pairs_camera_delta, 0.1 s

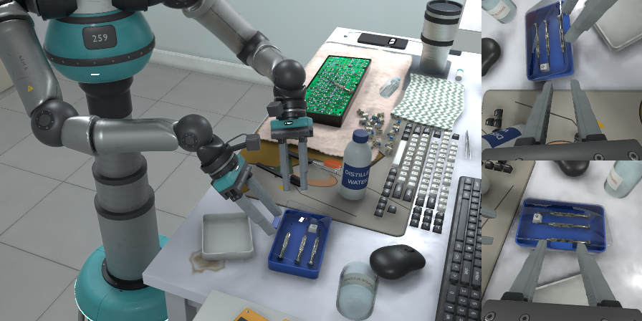R 61 114 1043, 64 72 27, -28 55 -79, 44. L 113 51 1120, 5 100 -4, -92 7 39, 26. Camera 741, 0 -82 -57

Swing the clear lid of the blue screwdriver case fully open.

R: position x=+1 y=+2 z=+1 rotation rx=+0.1 ry=+0.1 rz=-0.1 | L: position x=+0 y=+0 z=+0
